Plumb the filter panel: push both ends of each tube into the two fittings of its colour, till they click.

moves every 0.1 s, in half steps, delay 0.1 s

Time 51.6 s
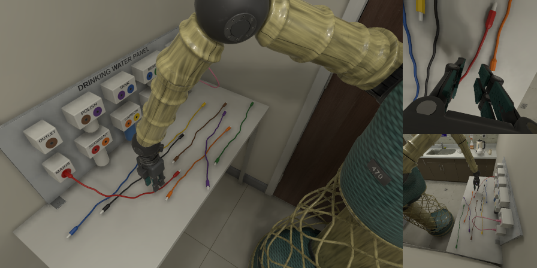C545 R469692378501600502579500439029e519528354

R530492545503502497500
R526508537503502497500
R518522525
R513526516502502499500
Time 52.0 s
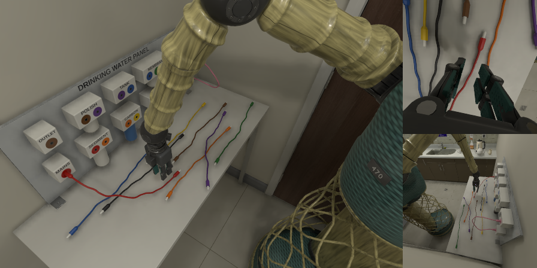C545 R476690388503600504578500437029e519524359

R506524508
R503518503
R502510500
hold
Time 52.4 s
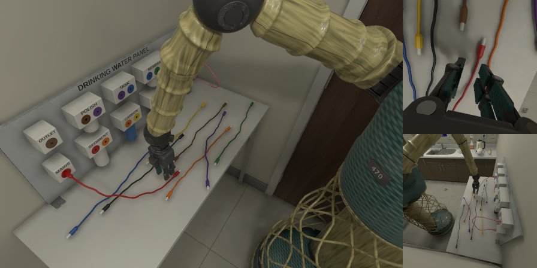C545 R477695390504600505577500436029e517528361

hold
hold
R502492500
R504482501500498500500
R508472500
